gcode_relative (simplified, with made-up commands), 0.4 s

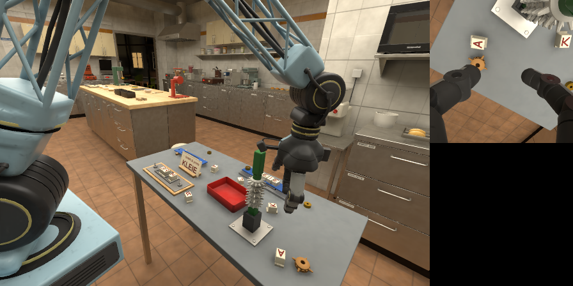R 504 -378 993, 3 5 -100, 92 38 5, 50, tips 0 -38 176, 30 122 159, 0 35 178, -30 125 157. Camera 30 -464 1313, 76 53 -37, 58 -81 2

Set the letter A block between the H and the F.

G91 G1 X-33.3 Y-16.7 Z-81.1 A-1.2 B-0.5 C-7.3 S50.1
